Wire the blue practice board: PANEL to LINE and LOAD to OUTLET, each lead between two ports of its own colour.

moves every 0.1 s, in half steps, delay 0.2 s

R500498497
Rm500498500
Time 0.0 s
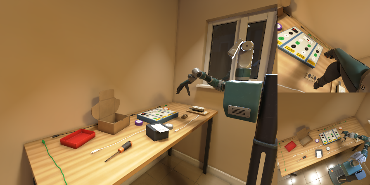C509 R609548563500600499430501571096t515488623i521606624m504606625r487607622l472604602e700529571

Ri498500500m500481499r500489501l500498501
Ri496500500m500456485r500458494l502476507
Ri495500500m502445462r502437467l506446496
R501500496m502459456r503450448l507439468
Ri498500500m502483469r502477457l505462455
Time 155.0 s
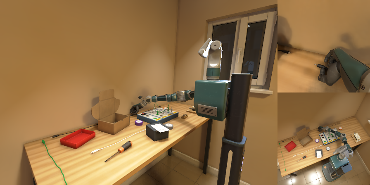C509 R489607579459583463434501575012t518528606i518567608m506544574r490540566l479539559e607555561

R501508496t500501500i500499500m500500501r499500500l500500501
Rt500505498i501494498m500500499r500501499l500500499
Rt501510496i502490496m500500497r500500497l500500497
Rt500498501i500502501m500500501r500500501l500500501
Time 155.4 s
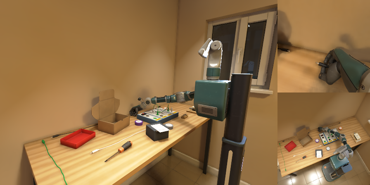C509 R488610578459583463434500575005t518533605i518562606m506544573r490540565l479539558e606557560

Rt500495503i499505503
Rt499493503i498506503r500500503l500500502
Rt500505498i500494498m499500500r500501500
Rt501513494i502487494m500500497r500500497l501500497
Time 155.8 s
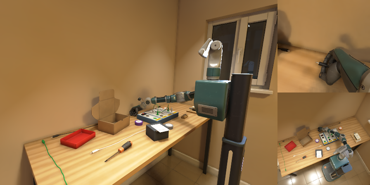C509 R488610578459584464434500575005t518533605i518562607m506543573r490540565l478539559e606557560

Rt502519490i504482490l501501497
Rt502515492i503487492m500500497r500500497
R502500494t502515492i503486492m500500497r500500497l501501498
R502492494m500500497r500500497l500500498
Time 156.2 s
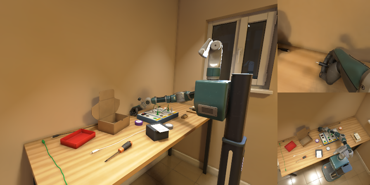C509 R488610578459584464434500575000t518536604i519558606m506543571r490540564l479539557e605557560

R502478494m500500497r500500497l500500498e502486507
R501458496t502512493i503487493m500500497r500500497l500500498e503476512
R501456498t501508496i502491495m500500497l500501498
Rt500504498i501494498m500500497r500501497l500501498
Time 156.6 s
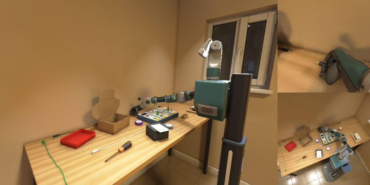C509 R488609578459584463434501575000t518537605i518559607m506543567r490540561l479540555e606556560

Rl500501498
Ri501494497m500501498l500501498
R501498496t501508497i502492497r500501499
R504494495
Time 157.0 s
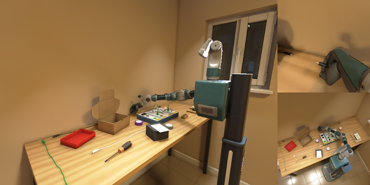C509 R489604578459584463434501575000t518536605i518558607m506543564r490541557l478541552e607553562

R519478502
R538458509m500501500r500502499
R564442518
R582434521
